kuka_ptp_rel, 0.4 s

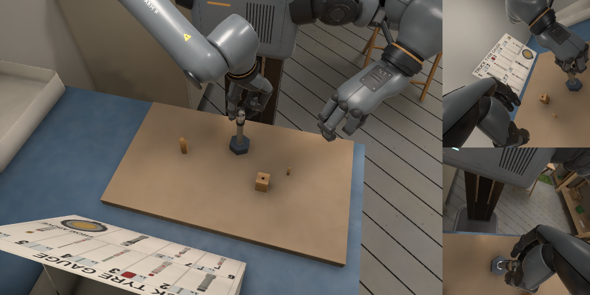R joints 130 41 -115 107 -29 57 92, 356 58 157, 27 -19 -94, -77 55 -33, 27, tips 17 25 124, 25 68 124, 6 69 124, -13 42 61. L joints -12 81 43 140 106 -77 4, 407 266 236, 4 -3 -100, -74 68 -5, 44, tips 17 -16 124, 26 -77 125, 6 -77 125, -13 -40 67. Torso joints 567. Camera 851 171 726, -55 -18 -81, -28 96 -3

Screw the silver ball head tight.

R: PTP_REL {A1 -4.93, A2 -3.79, A3 7.38, A4 -4.73, A5 -8.49, A6 16.12, A7 -36.30}
R: GRIP(27.0)
R: SET_thumb({thumb_x -1.1, thumb_y 0.8, thumb_z 0.0})
R: SET_index({index_x 0.4, index_y 0.9, index_z 0.0})
R: SET_ring({ring_x 0.2, ring_y -1.7, ring_z 3.8})
L: GRIP(44.6)
